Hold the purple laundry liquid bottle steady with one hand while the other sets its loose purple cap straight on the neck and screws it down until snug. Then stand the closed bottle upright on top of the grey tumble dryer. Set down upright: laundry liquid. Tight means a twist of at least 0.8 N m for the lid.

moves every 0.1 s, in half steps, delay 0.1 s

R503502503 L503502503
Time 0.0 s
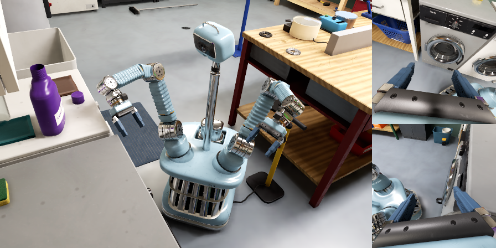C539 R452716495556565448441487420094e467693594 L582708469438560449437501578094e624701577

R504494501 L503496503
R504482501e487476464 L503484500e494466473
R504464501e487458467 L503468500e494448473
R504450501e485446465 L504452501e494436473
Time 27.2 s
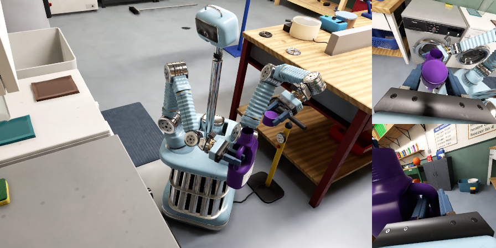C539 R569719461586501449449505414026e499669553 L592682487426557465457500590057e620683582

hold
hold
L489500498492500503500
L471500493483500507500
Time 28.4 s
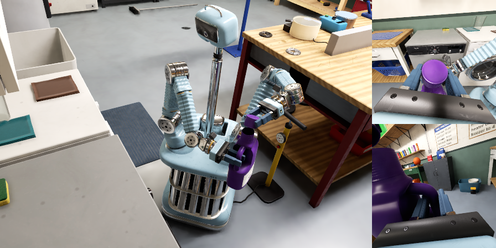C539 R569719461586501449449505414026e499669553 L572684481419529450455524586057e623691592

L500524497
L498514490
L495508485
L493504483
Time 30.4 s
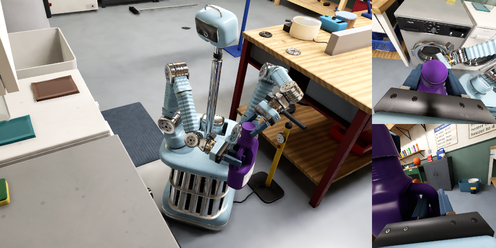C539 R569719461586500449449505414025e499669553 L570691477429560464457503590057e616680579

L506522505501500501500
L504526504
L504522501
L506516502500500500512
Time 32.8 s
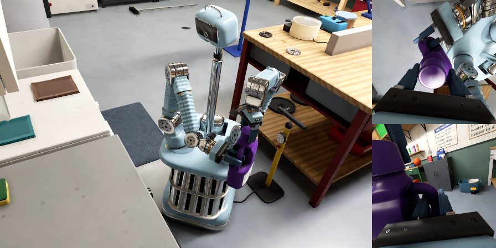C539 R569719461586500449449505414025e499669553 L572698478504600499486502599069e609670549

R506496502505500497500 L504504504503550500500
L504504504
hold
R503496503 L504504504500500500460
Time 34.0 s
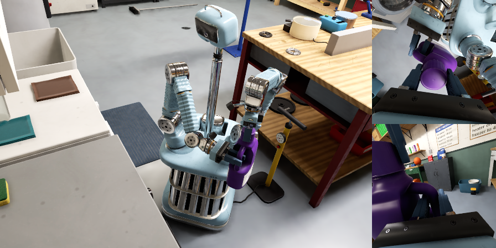C539 R569719461586500450450503414025e499669553 L572699478504600498540500592059e611670548

L506504505505616497500
L506504505505620497500
L506504502507620498500
L506504502505620497500
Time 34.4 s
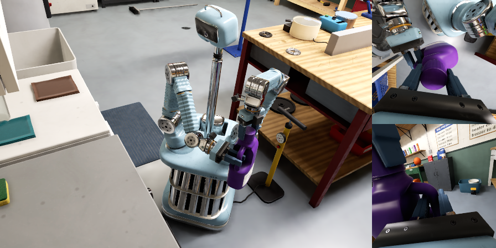C539 R569719461586500450450504414025e499669553 L572699478504600498594497535058e613671546

L504504504505618497500
R503494503 L506504505505616497500
L504504504505616497500
L506504502505620497500
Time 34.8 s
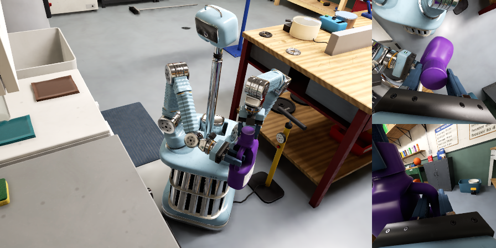C539 R569719461586500450450504414025e499669553 L572699478503600499590496457058e615671545

L504504504504618496500
L504504504504618496500
L503504503504616498500
L503504503504618498500
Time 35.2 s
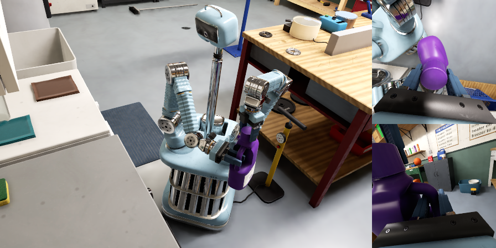C539 R569719461586500450450504414025e499669553 L572699478505600499531498405058e616671544

L503502503504618498500
L503502503504618498500
L503502503503618500500
L503504503503616500500
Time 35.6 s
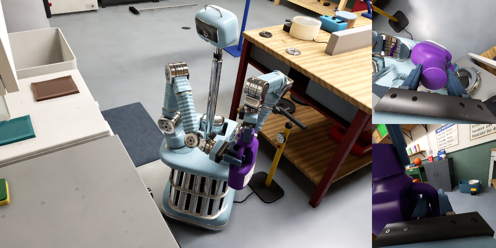C539 R569719461587499450450503413025e499669553 L573699478505600500462502408058e616672543

L502502504501604501500
L502502504501590501500
L500500506503580503500
L500500503502570504500
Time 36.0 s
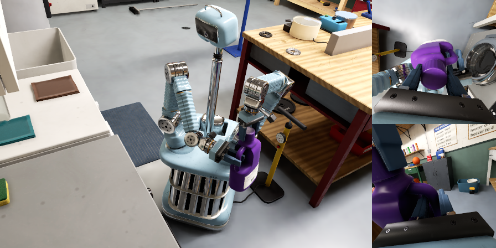C539 R569719461586501448448504415027e498669554 L573700478506600499413505450059e617672543

L499500501499548504500
L497498503499532504490
L496498504500522506490
R502496504497500500500 L503504503500498500490
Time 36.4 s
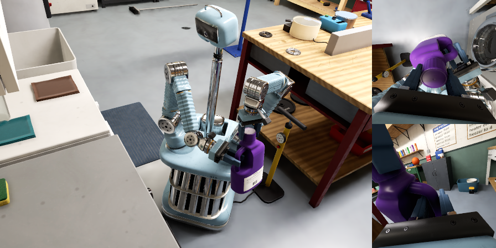C539 R568719461585501448448505415028e498669554 L573700478507600499403507476057e617672542

hold
hold
hold
hold
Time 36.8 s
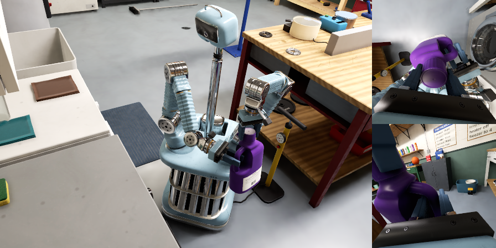C539 R568719461585501447447501415027e498669554 L573700478505600499404505472057e618672543

L503502503498502496533
hold
hold
hold
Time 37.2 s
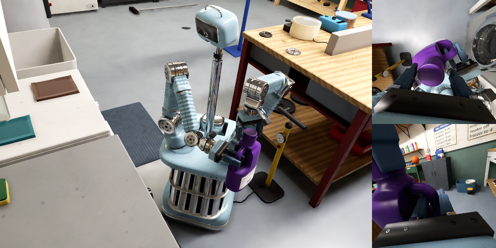C539 R568720461585502448448500415027e498669554 L573700478507600499404506473090e617672542

L504500501500498500500
L507502501497464500500
L507502501496420502500
L506502502493392502500
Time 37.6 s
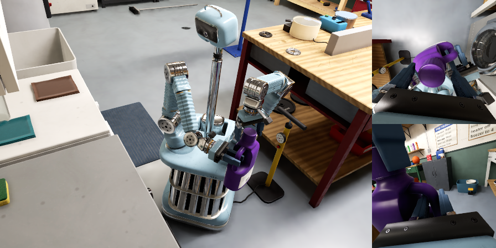C539 R568720461585501448448500415027e498669554 L573700478507600499409506459090e617672542

L503502503494384500500
L503502503494384500500
L503502503494384500500
L506502502494384500500
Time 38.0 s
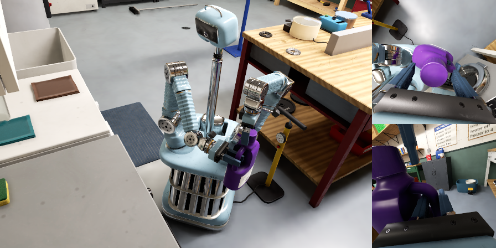C539 R568719461585502448448500415026e498669554 L573700478507600500475502403090e617672542

L506502502494384500500
L507502501493382502500
L504502501493382502500
L504502501494382500500
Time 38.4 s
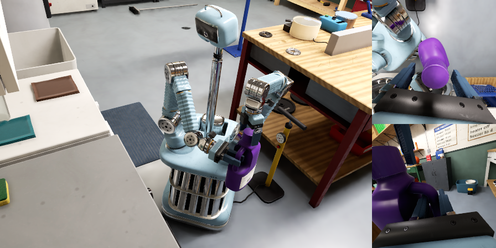C539 R568719461585501448448500415026e498669554 L574700478506600501543498410090e616672543

L503502503494386500500
L504502504494420500500
L504502504497462500500
L504502501
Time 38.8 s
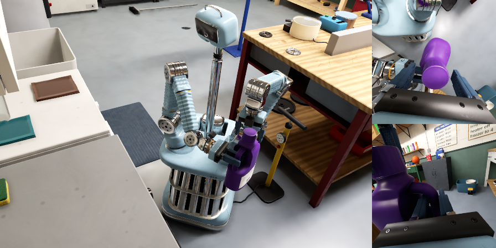C539 R568719461585501448448500415026e498669554 L574700478505600501589496455090e616671544

hold
L504502501500500500500
hold
hold
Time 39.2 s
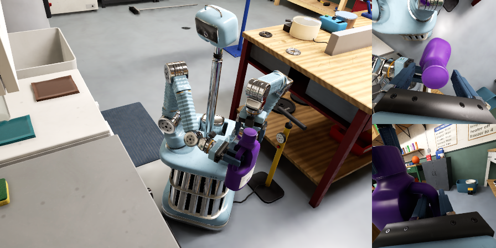C539 R568719461585501448448500415026e498669554 L574700478505600501590496456090e616671543

L506502502493500507482
L507502501490500515460
L507500501491500510460
L506500500496502504460
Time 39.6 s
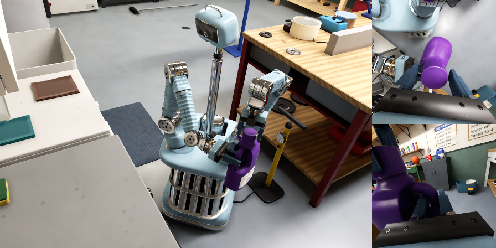C539 R568719461585501448448500415026e498669554 L574700477499600497590499456068e616672547

L503502500499502501460
L504502501500502500490
L503502503500512500490
L503502503500522500490
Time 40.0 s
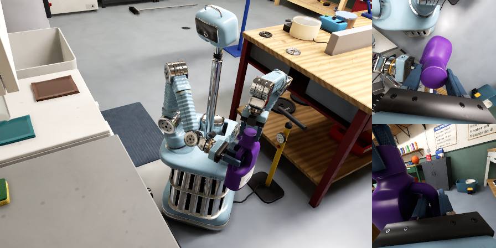C539 R568720461585502447447500415026e498669555 L574700477499600496589499453057e617672547

L502502504500530500500
L500502506501534501500
L500502506503538503500
L499502507504538504500
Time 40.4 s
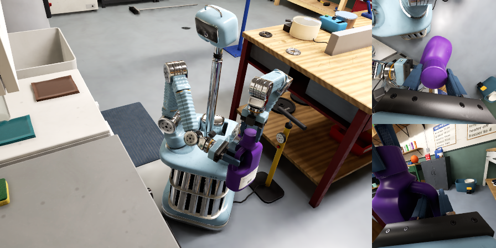C539 R567720461584503446446500416026e497669555 L575700477502600494579495440057e617672547

L498502509504540504500
L496502510506540505500
L496502510506542505500
L495502509506544505500
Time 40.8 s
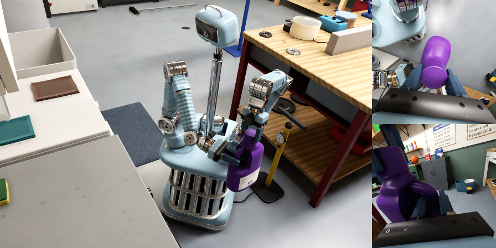C539 R567720462585502447447500415026e497669555 L575700476502600493568494427057e617672547

L494502510507544507500
L494502510507544507500
L494502510507544507500
L492502512507544507500
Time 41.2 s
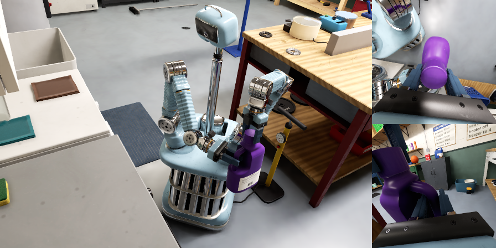C539 R567720462584502447446500416027e497669555 L576700476503600494552493415058e618672547

L492502512506544508500
L492502512508542509500
L492502512506534508500
hold
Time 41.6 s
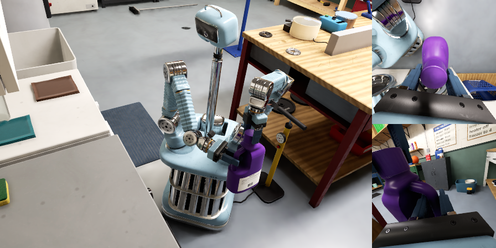C539 R567720462585502447447500415027e497669555 L576700476502600494533494406059e618672547

hold
hold
L494502510507512507532
hold
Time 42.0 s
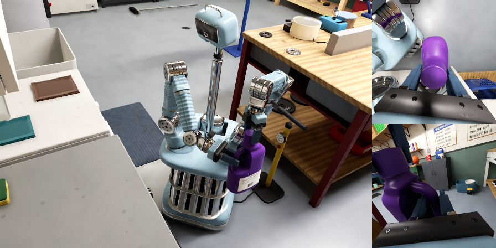C539 R567720462585502447447500415027e497669555 L575700476502600494531494405060e618672547

hold
L499502504503506505500
hold
hold
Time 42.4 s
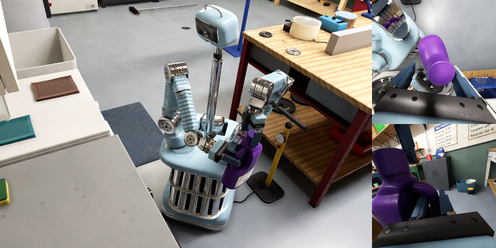C539 R568720461585502448448500415027e498669554 L574700477499600496527497404091e618672546

L506488502
L507466504
L518448500494500500504
L543440490487500502500
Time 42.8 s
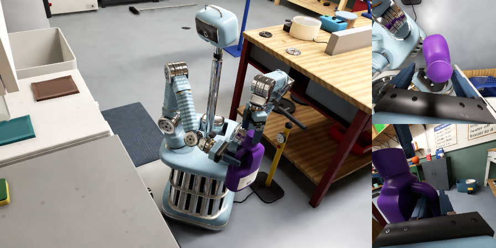C539 R568720461585502448448500415027e498669554 L575696477499600496527497404091e618672545

L572452479479500503500
L596474470472500502500
R494484500505502494500 L610492464467500500500
R477466498505508494500 L614500462466500502500e501504525
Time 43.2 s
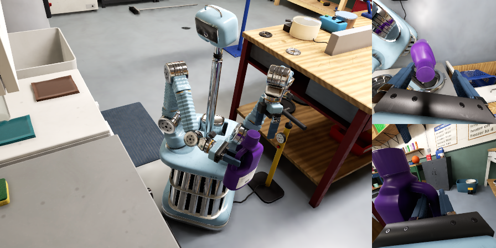C539 R568719461585502448448501415027e497669555 L591687471497598479527480406094e620673552

R456442495505514491500 L614502462466498502500
R437424495508516488500 L613500464465498501500
R426410490509520487500 L604500467467498500500
R424406492509520487500 L585500474475500501500
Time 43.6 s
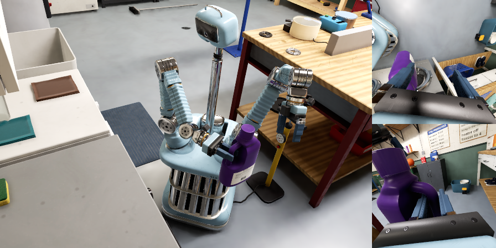C539 R558709459580502440440503420027e486668560 L610687465496591460528462412094e621675560

R423404493506520487500 L558500482483500501500
R425404494505520486500 L532502491
R425406494504522487500
R426410493506522487500
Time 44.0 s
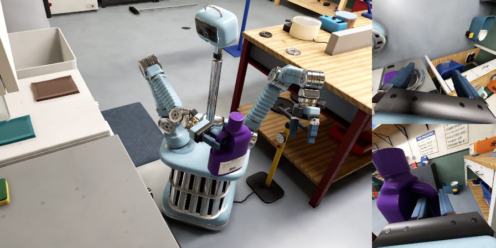C539 R540690457570502428428507431027e462673571 L620686461495587451528454416094e623677564

R423416493505522488500
R419422492505524488500
R412434491504530490500 L503502503
R403446489504534490500e475514513
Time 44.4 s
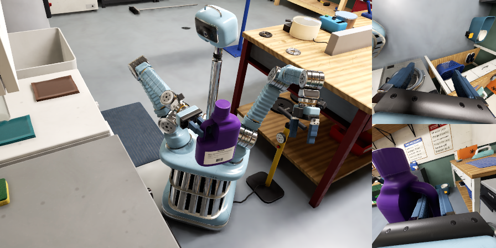C539 R524676455559503419419509442026e454677574 L620687461495587451528454416094e623677564

R394456486502538489500e500502524
R387464485501540490500e517492529
R386466487500540492500e517494520
R386464487500540492500e516492512
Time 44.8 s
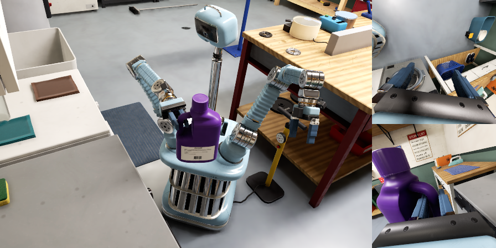C539 R501668452535503406406509466026e450679580 L620687461495587451528454416094e623677564

R383464487498540490500e513494501
R383464490500540492500e512492495
R383468490500540492500e516490488
R383472490498540493500e520486483
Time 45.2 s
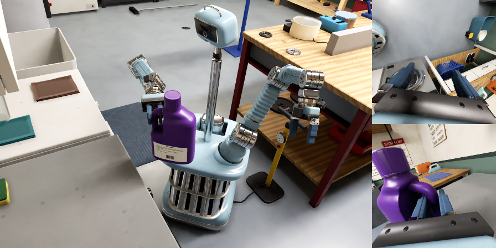C539 R473661449503504400400509497026e451679584 L620687461495587451528454416094e623677564

R385482488497540492500e521484479
R383490490495540493500
R382498491495538493500
R382504491497538495500
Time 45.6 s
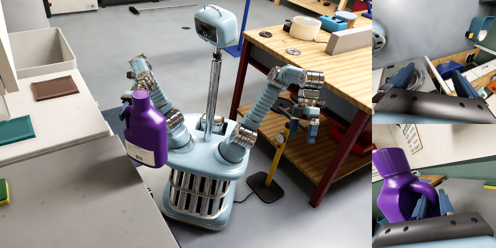C539 R449659447476504403403510524026e453678583 L620687461495587451528454416094e623677564

R381506493497538495500
R383506493497538495500
R396504496494532495500
R416502498494526495500
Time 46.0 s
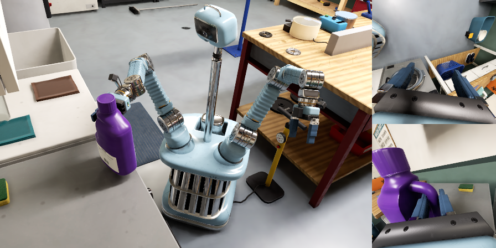C539 R427661445455505411411509545026e456676580 L620687461495587451528454416094e623677564

R448500499494518498500
R482498500
R503494500493502496500
hold
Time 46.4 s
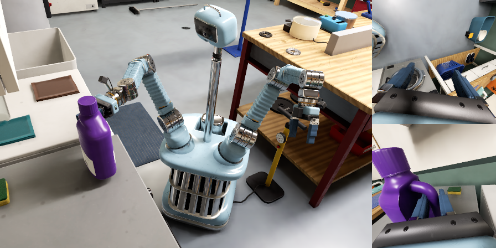C539 R417663445446504416417509555026e458674576 L620687461495587451528454416094e623677564

hold
R507492501490500496500
R506496502488500495500
R506500502488500495500
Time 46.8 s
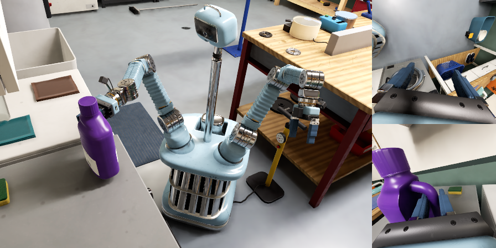C539 R417663444446503416417510554026e458674576 L620687461495587451528454416094e623677564

R504504504
R504504504
R504504504491500495500
R507502504
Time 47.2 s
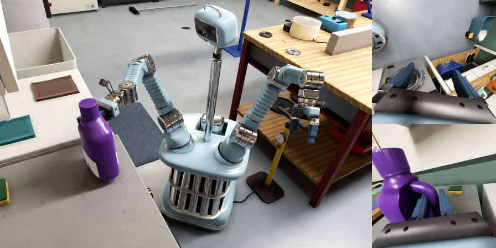C539 R417665444446502416416510554026e458675577 L620687461495587451528454416094e623677564

R507502504
R506500505
R504498504
R504496504
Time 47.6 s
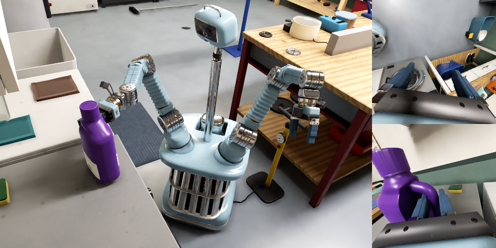C539 R417668444446502416416510554026e458675577 L620687461495587451528454416094e623677564

R504496504
R506496505
R504496504
R504496504
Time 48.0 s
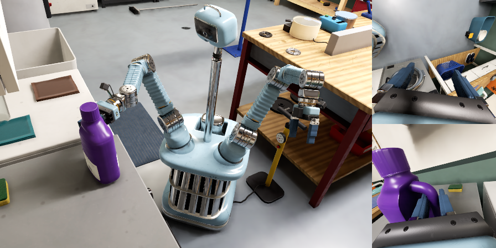C539 R417669444446502416416511554026e458675577 L620687461495587451528454416094e623677564

R506500502
R504494504
hold
hold
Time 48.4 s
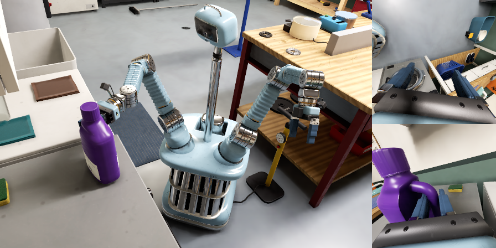C539 R417669445446501416416511554026e457675577 L620687461495587451528454416094e623677564

L503502503
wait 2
R510494498496502499500
R514494496497502503500
R518494495498500506500
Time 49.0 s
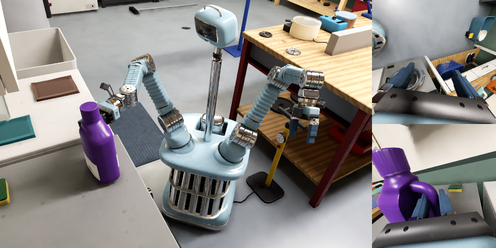C539 R417669444446501416417510554026e458675577 L620687462495587451528454416094e623677564

R515500495505500510512
R511502497
hold
R506498502
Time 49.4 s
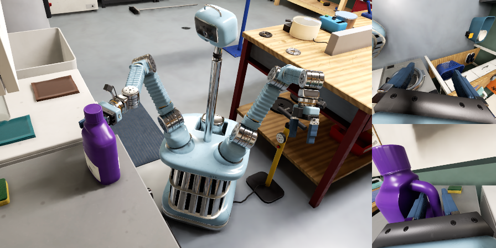C539 R419669443445501416416502555038e459674575 L620687462495587451528454416094e623677564

hold
R509498508
R515498516
R523498531
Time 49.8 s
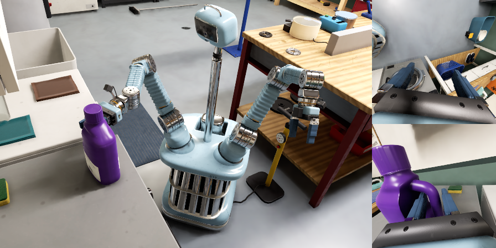C539 R420669444445501416416503555038e458675577 L620687462495587451528454416094e623677564

R531498544
R540498560
R549498571500500500531
R557498580
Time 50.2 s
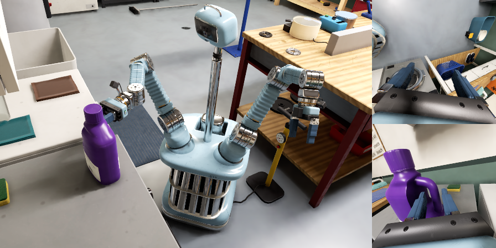C539 R426669453445501416416503555038e453679586 L620687462495587451528454416094e623677564

R559498582501500501540
R551498572501500501540
R540500554501500499527
R524500530
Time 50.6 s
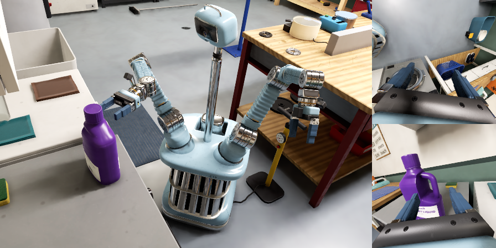C539 R434668467445500416416503555081e449683595 L620687462495587451528454416094e623677564

hold
hold
R504500501
hold
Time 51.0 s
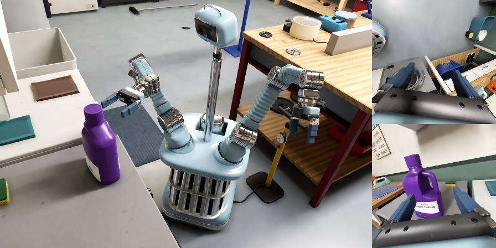C539 R437669470445501416416503555093e449684597 L620687462495587451528454416094e623677564

hold
hold
hold
hold
hold
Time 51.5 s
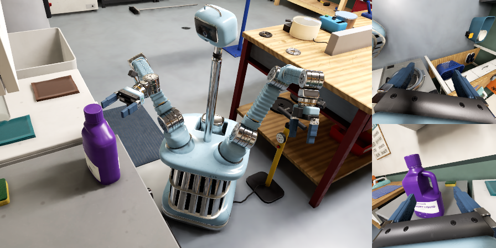C539 R437669470445501416416503555093e449684597 L620687462495587451528454416094e623677564

hold
hold
hold
hold
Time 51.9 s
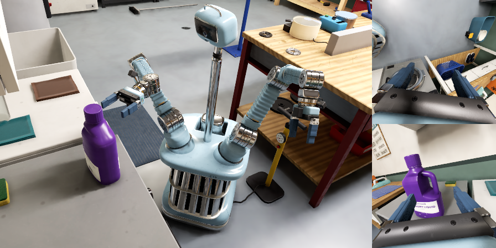C539 R437669470445501416416503555093e449684597 L620687462495587451528454416094e623677564

hold
hold
hold
hold
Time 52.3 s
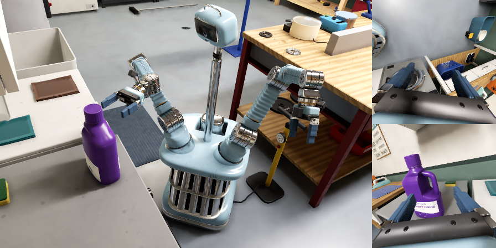C539 R437669470445501416416503555093e449684597 L620687462495587451528454416094e623677564

hold
hold
hold
hold
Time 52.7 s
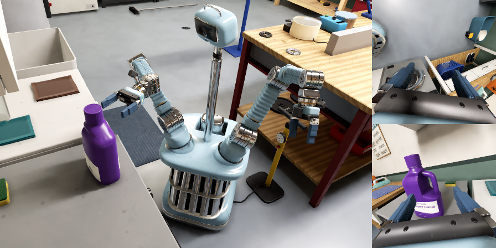C539 R437669470445501416416503555093e449684597 L620687462495587451528454416094e623677564

done
